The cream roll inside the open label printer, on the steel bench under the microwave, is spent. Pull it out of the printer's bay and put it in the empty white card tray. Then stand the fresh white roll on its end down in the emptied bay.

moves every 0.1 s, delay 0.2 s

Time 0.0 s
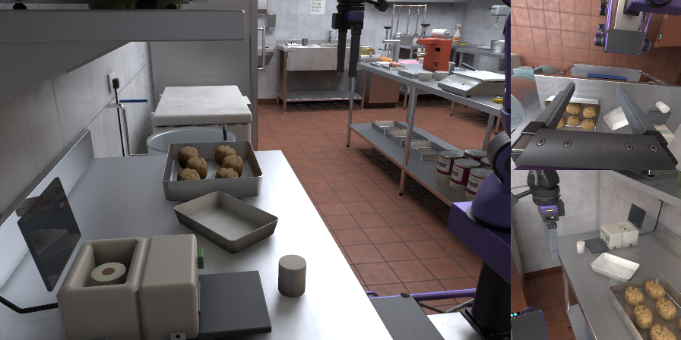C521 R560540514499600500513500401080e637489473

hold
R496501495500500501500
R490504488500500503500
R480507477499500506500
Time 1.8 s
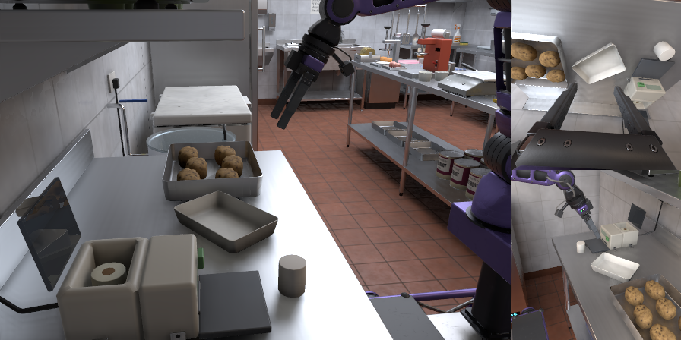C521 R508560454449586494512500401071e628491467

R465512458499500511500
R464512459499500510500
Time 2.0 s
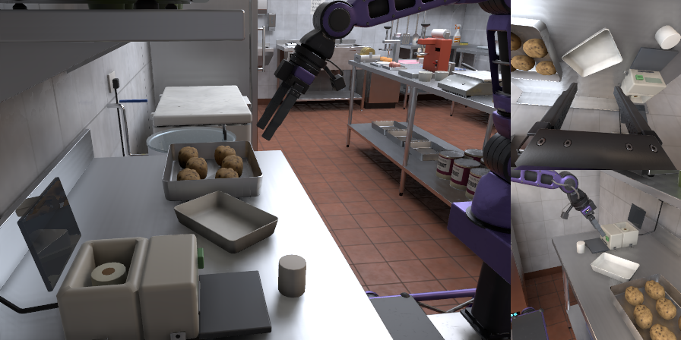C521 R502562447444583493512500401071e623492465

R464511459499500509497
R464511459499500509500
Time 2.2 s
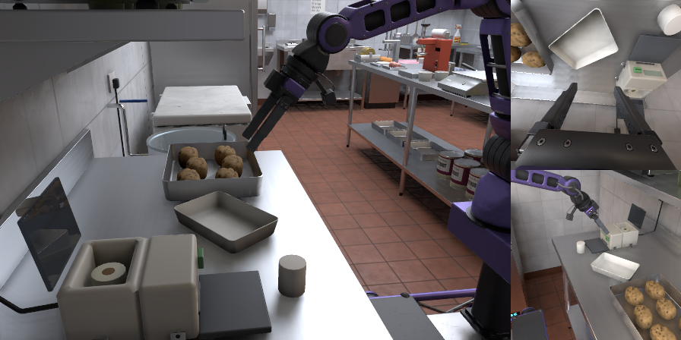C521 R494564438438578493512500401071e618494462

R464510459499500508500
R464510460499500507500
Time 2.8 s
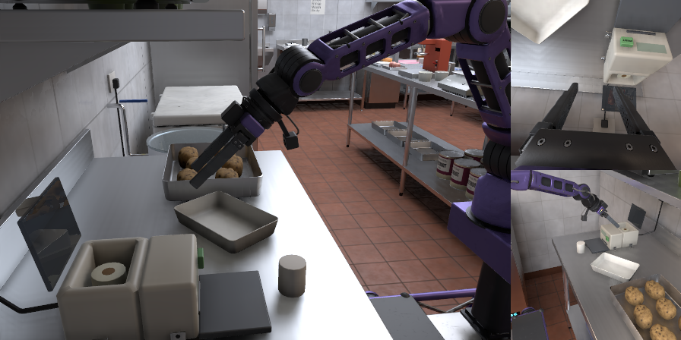C521 R469571409427568491512500401068e598507447

R464507459499500503500
R465507461499500503500
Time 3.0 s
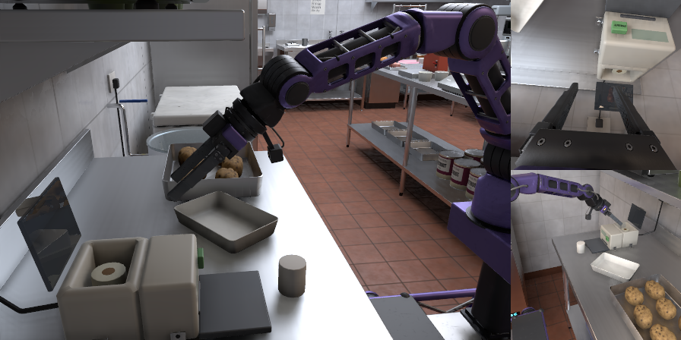C521 R464572402426566491512500401068e592515441

R469505465500500503500
R476504472
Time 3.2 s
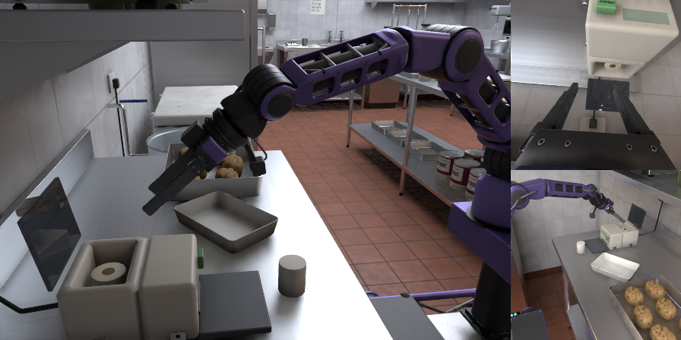C521 R455574392425565491512500401068e584525436

R483503480500500502500
R490500490
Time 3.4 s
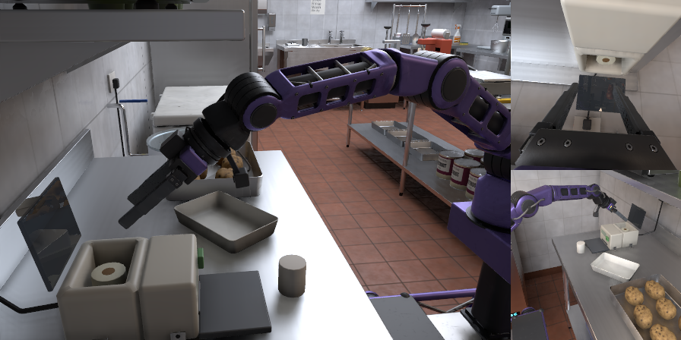C521 R451575387424565491512500401068e579536432

R495499496
hold
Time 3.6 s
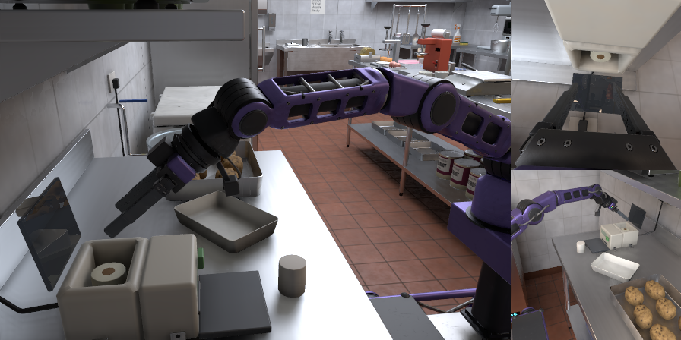C521 R449576385424564491512500401068e576543430

hold
R499501500
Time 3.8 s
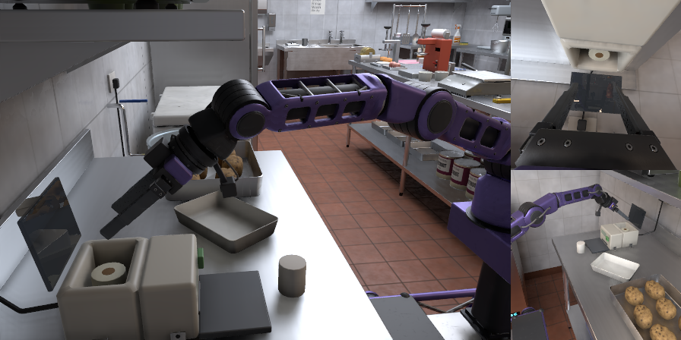C521 R448576384423564491512500401068e575544430

R496508499499500501500
R492517498
R488529498500500501500
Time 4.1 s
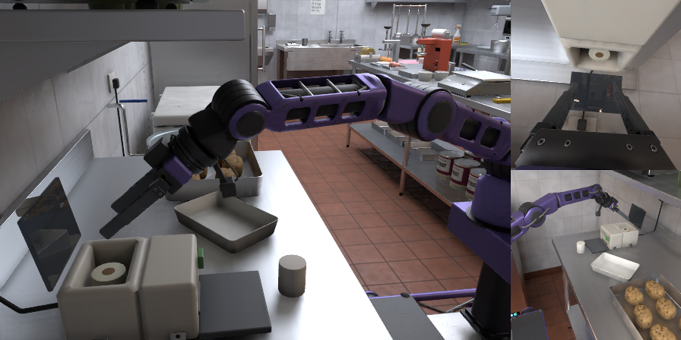C521 R448576384423563491512500401068e575544430

R487536497500500502500
R490533497
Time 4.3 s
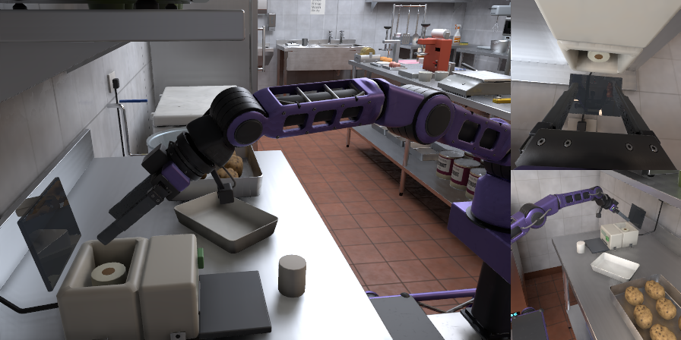C521 R446580384423563490512500401068e573550429

R495526498
R498520499
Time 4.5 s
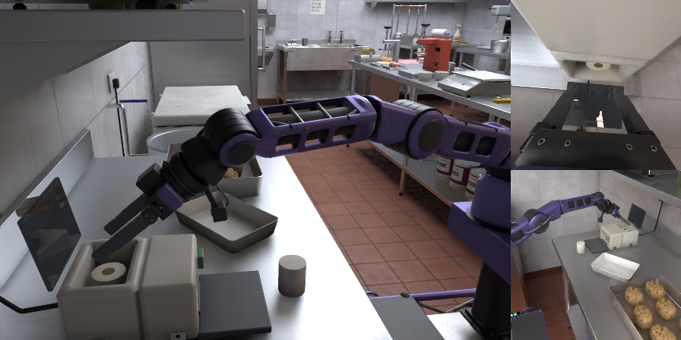C521 R443589384422562491512500401068e572555428

R500514500
R500508500
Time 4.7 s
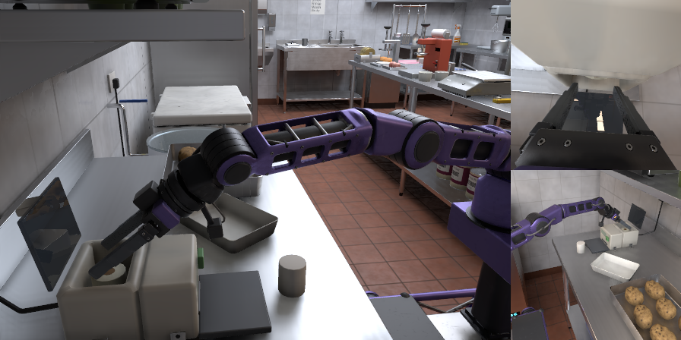C521 R443594383422562491512500401068e571557428

R500505500
hold
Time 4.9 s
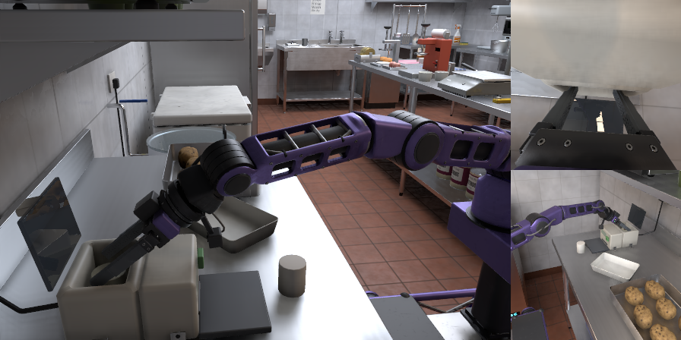C521 R443596383422561491512500401068e572556428

hold
hold
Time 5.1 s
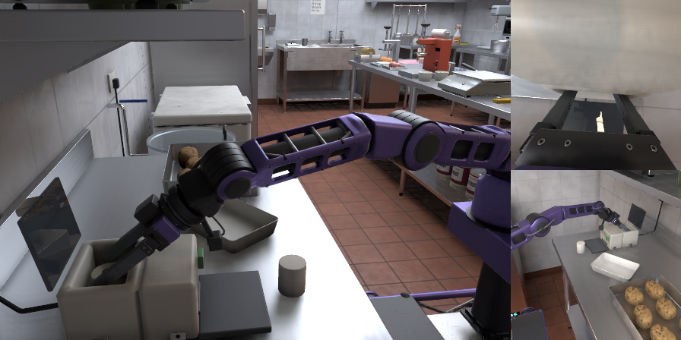C521 R443598383422561490512500401068e572557428

R500500500500500500475
hold
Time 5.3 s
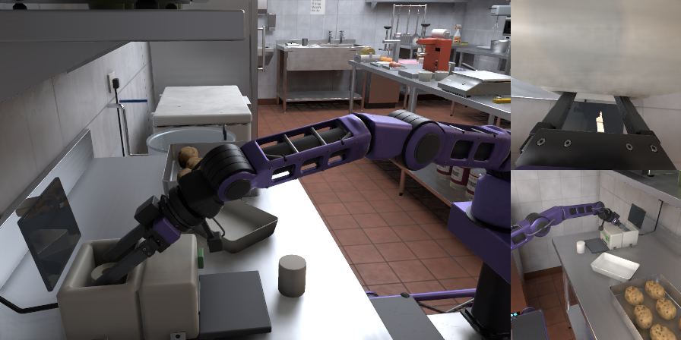C521 R443597383422561490512500401068e572556428

hold
hold
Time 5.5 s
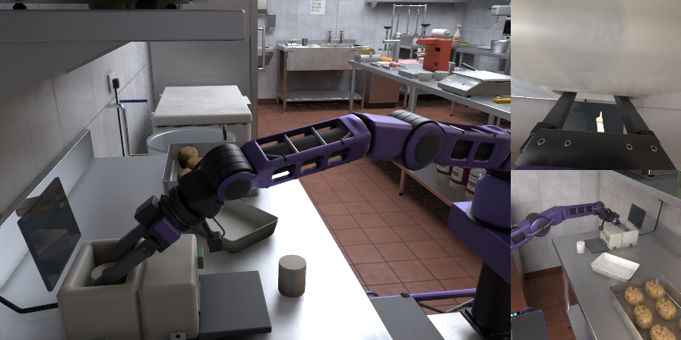C521 R443597383422561490512500401054e572556428

hold
hold
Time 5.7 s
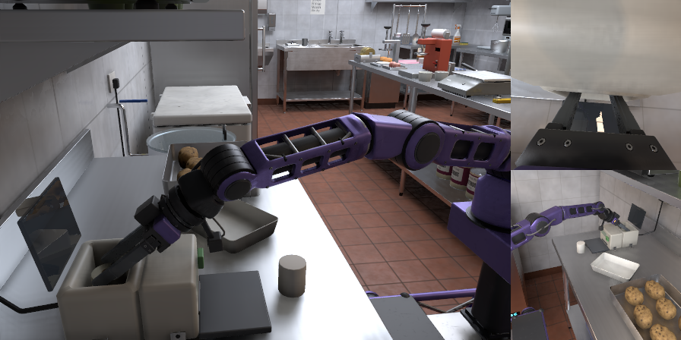C521 R443597383422561490512500401050e572556428

R501490500500500500490
R501478500
R502465501500500501500
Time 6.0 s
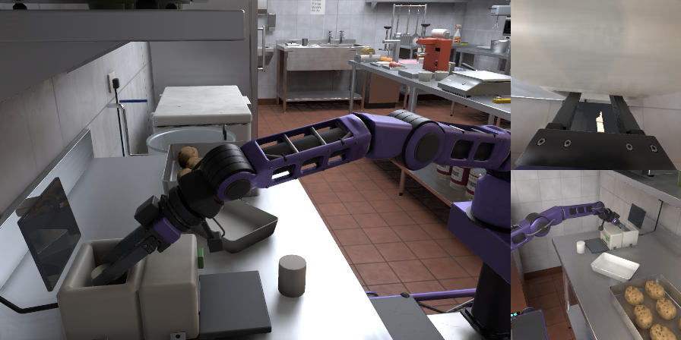C521 R443596383422562491512500401050e572556428

R503460501500500502500
R504456501500500503500
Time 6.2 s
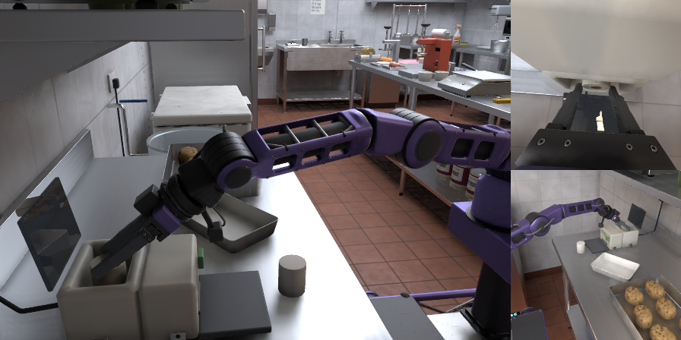C521 R443587383421561491512500401050e572555428

R505459503
R509472512500501499500
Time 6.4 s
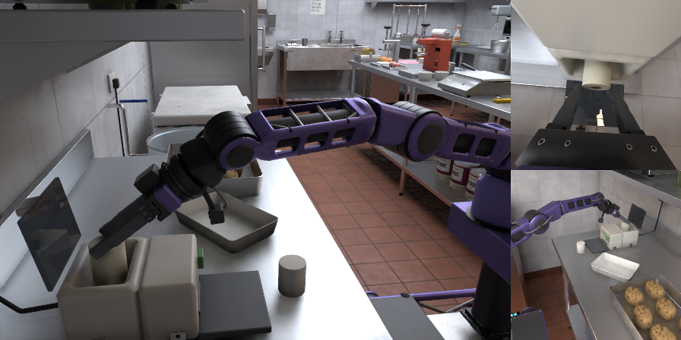C521 R444580383420559490512500401050e573551429

R514484522500502497500
R520493530
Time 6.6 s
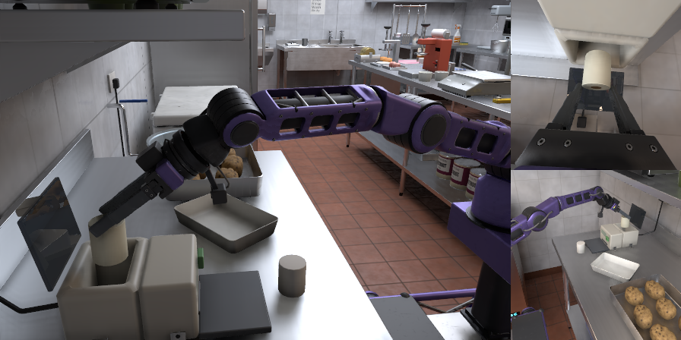C521 R445573385420560491511500401050e575545430

R524499534500502499500
R527501539
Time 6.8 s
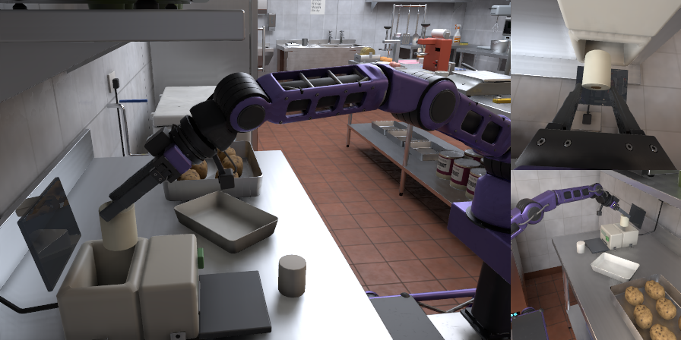C521 R449571391421561492510500401050e580533433

R530503542500502499500
R531503547501503499500
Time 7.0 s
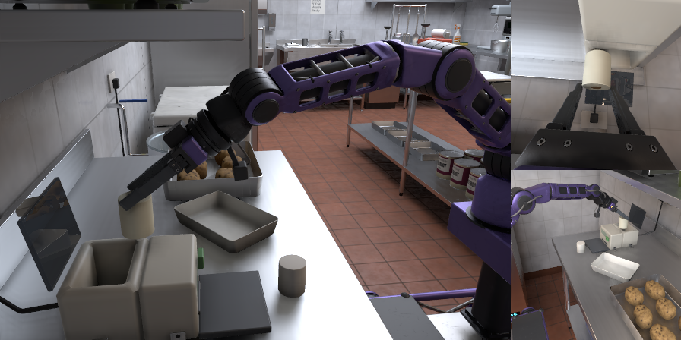C521 R455571399421561493509500400050e587521437

R532504546501503499500
R531507546500503499500
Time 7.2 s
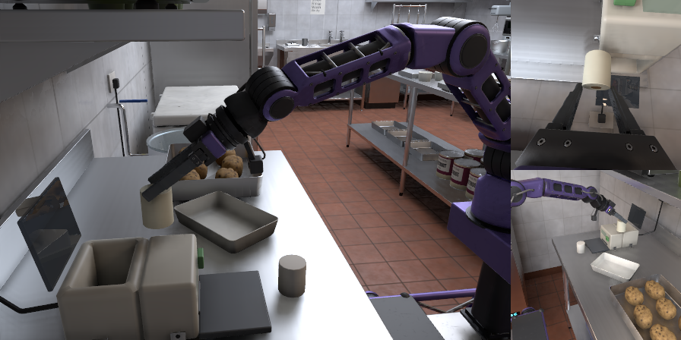C521 R462572409421561494507500400050e594513440

R531510546
R530515545500502499500
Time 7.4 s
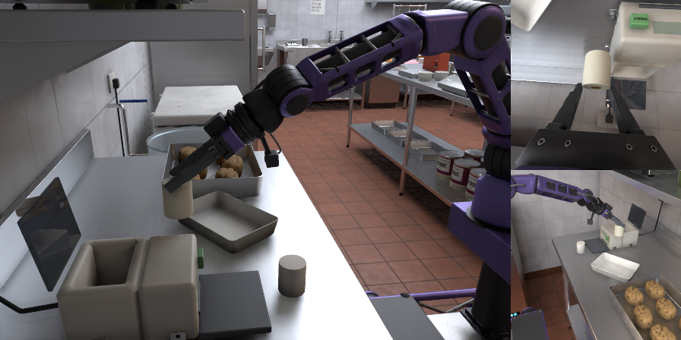C521 R468573419421561496505500400050e600507444

R528520544
R526523539501502500500
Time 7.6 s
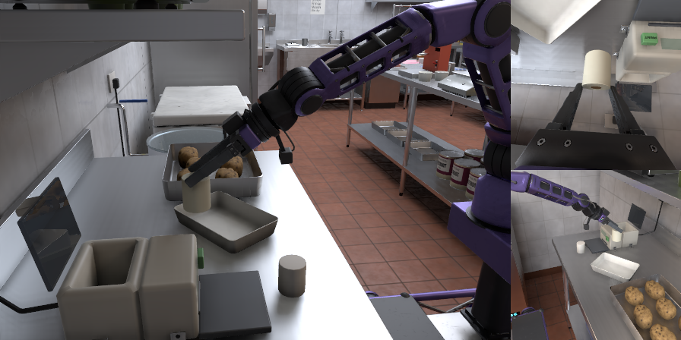C521 R477577431421561497504499400050e606502447

R524524536500502500500
R519520527
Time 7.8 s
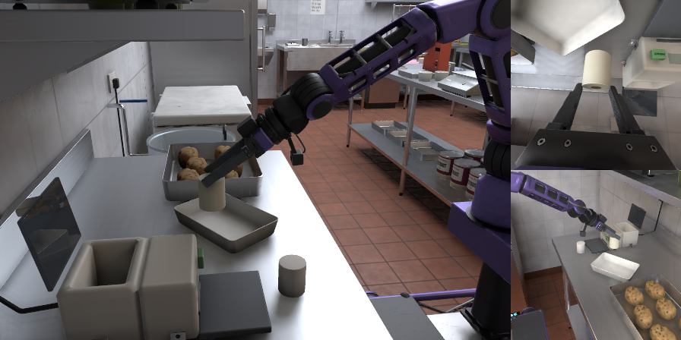C521 R481581438421561498503500400050e609500448

R513514520500501499500
R508508511
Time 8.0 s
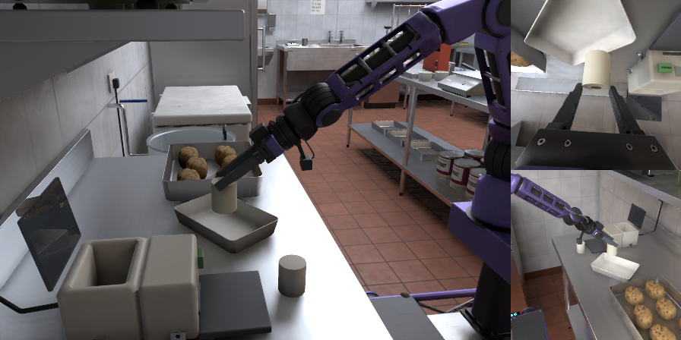C521 R485585444421561498502499400050e611499449

hold
hold
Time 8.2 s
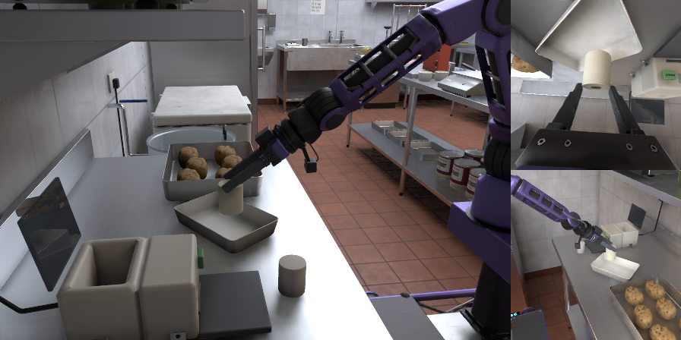C521 R487587447421561499501500400050e611499449

hold
R500500500
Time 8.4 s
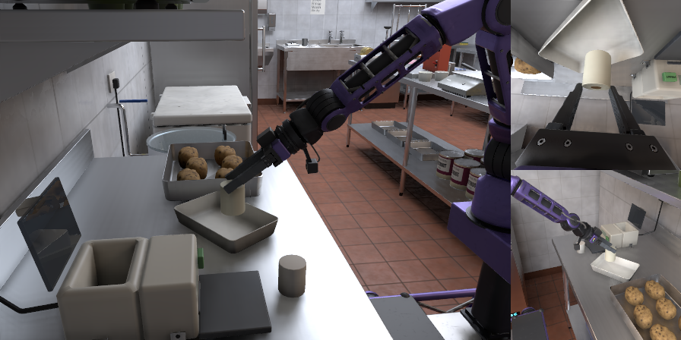C521 R487587447421561499501500400050e611499449

R500502500
R500509500
R500517500
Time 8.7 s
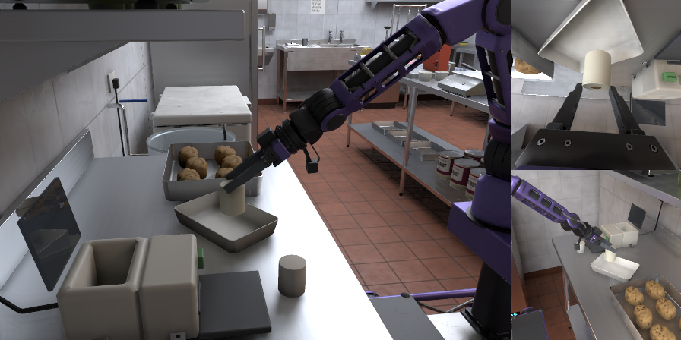C521 R487587447421561499501500400050e611499449

R500523500
R500524500
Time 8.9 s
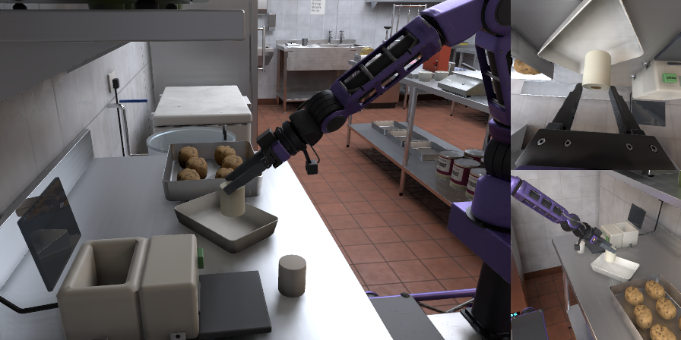C521 R487590447421561499501500400050e609500447

R500519500
R500513500
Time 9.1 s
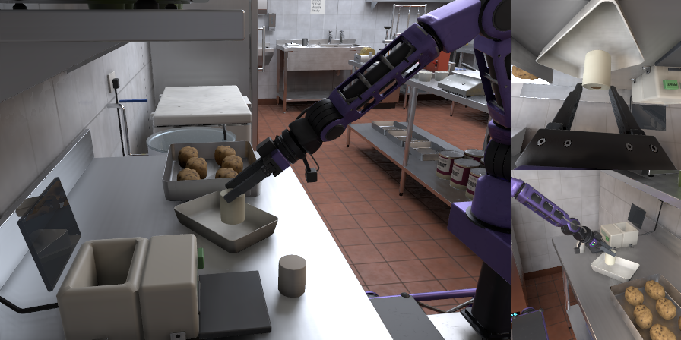C521 R487595447421561499501500400050e607503444

R500508499
R500506500
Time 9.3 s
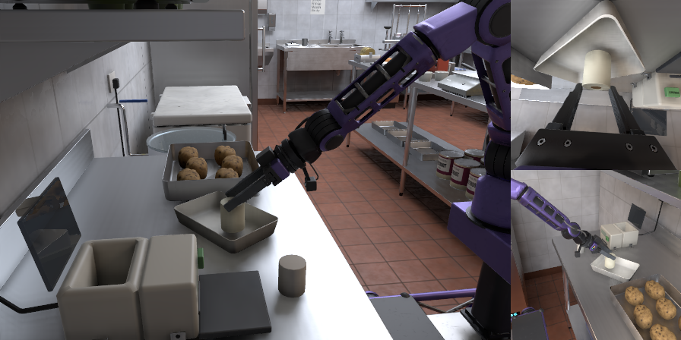C521 R487599447421561499501500400050e605504442

hold
hold
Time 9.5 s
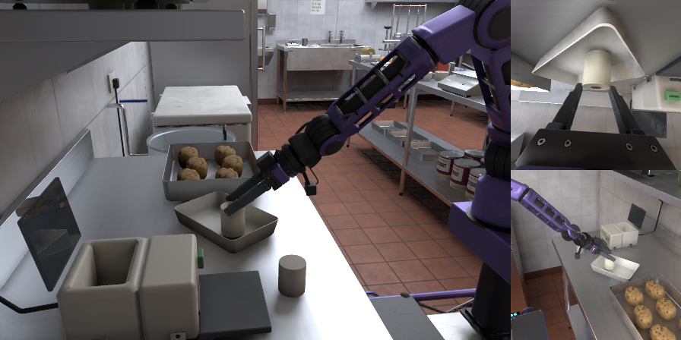C521 R487600447421561499501500400050e605505442

R500501500
R500502500
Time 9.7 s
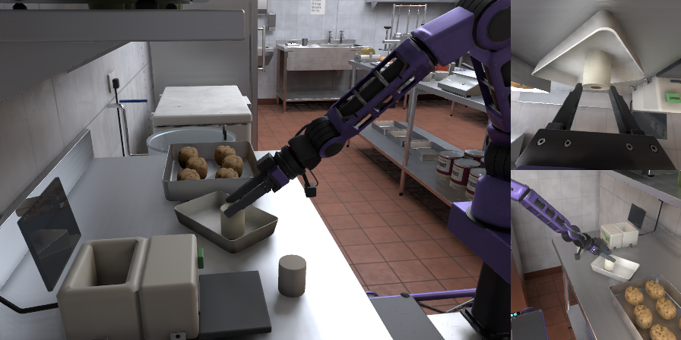C521 R487601447421561499501500400050e605505441

hold
hold
R500500500
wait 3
R500500500500500500517
hold
hold
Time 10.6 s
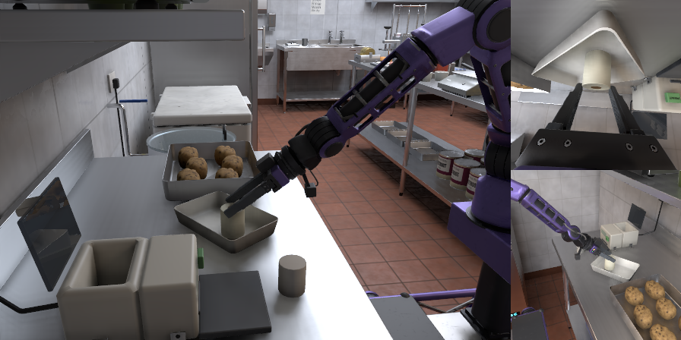C521 R487601447421561499501500400050e605505441

hold
R500497500
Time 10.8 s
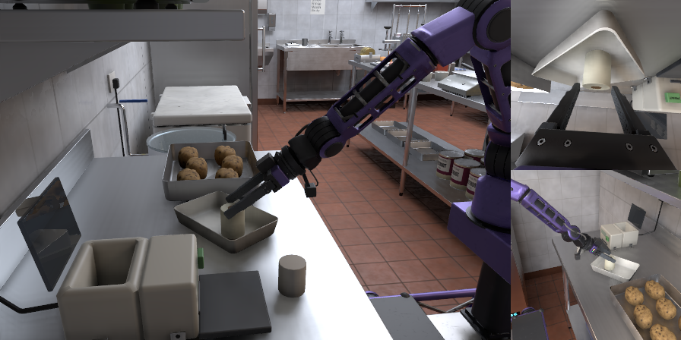C521 R487601447421561499501500400067e605505441

R500489500
R502481499
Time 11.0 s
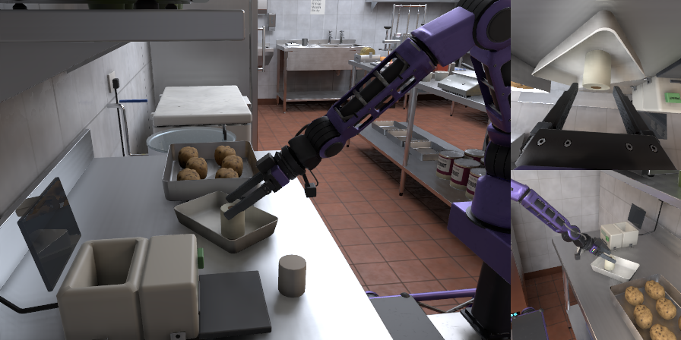C521 R487601447421561499501500400067e605504442

R505475495
R509476487
